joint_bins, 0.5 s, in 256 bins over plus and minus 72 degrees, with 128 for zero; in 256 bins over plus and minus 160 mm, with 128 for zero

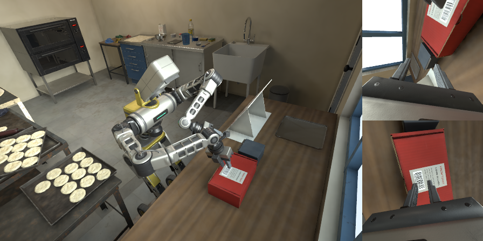R joints 97 23 -87 85 -90 75 -34, 533 -23 130, 25 27 -93, 96 7 28, 25. L joints 125 8 -116 122 -114 100 35, 442 86 169, 79 40 -47, -50 -3 -87, 60. Torso joints 302. Base. Camera 817 -629 865, -54 61 -57, 78 61 -9

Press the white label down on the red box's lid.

115 175 151 148 153 113 88 166 128 128 128 128 128 128 128 139 128 128 128 128
